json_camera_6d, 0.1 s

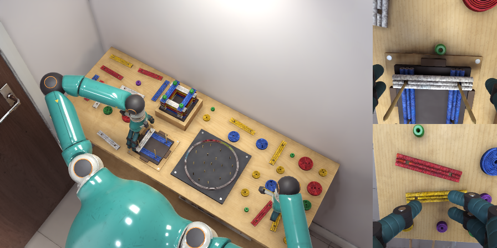R 327 310 1563, 2 47 88, 41 -81 42, 32, tips 0 -25 146, 12 24 147, -12 24 147. L -182 41 1750, 1 48 88, 54 -74 40, 126, tips 0 73 145, 12 -71 147, -12 -70 147. Base. Camera 1612, -2 -48 -88
{"right": {"position": [0.327, 0.310, 1.563], "rotation": [-0.912, -0.353, 0.209, 0.410, -0.810, 0.420], "gripper": 0.032, "thumb": [0.000, -0.025, 0.146], "index": [0.012, 0.024, 0.147], "middle": [-0.012, 0.024, 0.147]}, "left": {"position": [-0.182, 0.041, 1.750], "rotation": [-0.839, -0.473, 0.270, 0.544, -0.739, 0.396], "gripper": 0.126, "thumb": [0.000, 0.073, 0.145], "index": [0.012, -0.071, 0.147], "middle": [-0.012, -0.070, 0.147]}, "base": [0.000, 0.000, 0.000]}

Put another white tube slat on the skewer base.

{"right": {"position": [0.327, 0.310, 1.563], "rotation": [-0.912, -0.353, 0.210, 0.410, -0.809, 0.420], "gripper": 0.032, "thumb": [0.000, -0.025, 0.146], "index": [0.012, 0.023, 0.147], "middle": [-0.012, 0.023, 0.146]}, "left": {"position": [-0.213, 0.009, 1.760], "rotation": [-0.844, -0.466, 0.266, 0.537, -0.743, 0.399], "gripper": 0.126, "thumb": [0.000, 0.075, 0.145], "index": [0.012, -0.072, 0.147], "middle": [-0.012, -0.073, 0.147]}, "base": [0.000, 0.000, 0.000]}
